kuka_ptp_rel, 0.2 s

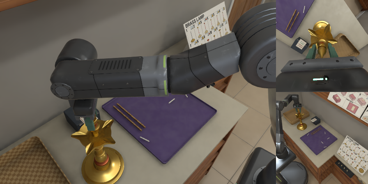R joints -33 44 56 0 80 -7, 607 272 314, 0 0 -100, -63 77 0, 41. Torso joints 503. Base. Camera 265 489 835, 43 -54 -72, -78 -63 1

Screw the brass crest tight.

PTP_REL {A1 -0.02, A2 -0.07, A3 0.14, A4 -0.08, A5 -0.13, A6 -23.27}
